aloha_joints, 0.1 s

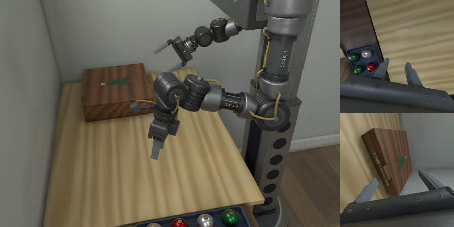R joints -46 -11 20 122 -18 -14 -87, 272 -313 936, 86 -8 -50, 50 -5 87, 110. L joints -1 8 -8 117 23 -104 -42, 423 279 952, 21 0 -98, -49 -87 -10, 44. Torso joints 944. Base. Camera 545 1004 1610, -18 -79 -58, -97 24 -2
[-0.022, 0.133, -0.147, 2.048, 0.394, -1.816, -0.732, 0.40, -0.806, -0.185, 0.350, 2.131, -0.318, -0.243, -1.520, 1.00, 0.944, 0.000, 0.000, 0.000]

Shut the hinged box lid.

done
